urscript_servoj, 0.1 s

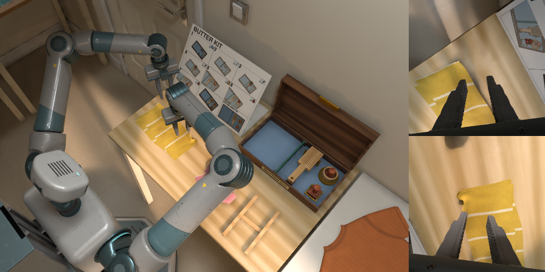R joints 122 12 -104 98 -62 76 13, 543 44 89, 5 8 -100, -91 41 -1, 35. L joints 125 36 -117 91 -58 84 -68, 621 226 89, -4 -8 -100, 91 -41 -1, 36. Torso joints 452. Base. Camera 98 -557 1259, 36 38 -85, 71 -71 -2
servoj([2.1287, 0.2158, -1.8111, 1.7034, -1.0739, 1.3226, 0.2300]) # right
rq_move(184) # right
servoj([2.1759, 0.6370, -2.0419, 1.5875, -1.0144, 1.4616, -1.1837]) # left
rq_move(183) # left
set_torso([0.452])
set_base([0.000, 0.000, 0.0000])

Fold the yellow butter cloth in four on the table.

servoj([2.2187, 0.1545, -1.8592, 1.8159, -1.0711, 1.1862, 0.7421]) # right
servoj([2.0938, 0.5777, -1.9530, 1.5100, -0.9985, 1.5278, -1.5436]) # left
set_base([0.000, 0.000, -0.0003])
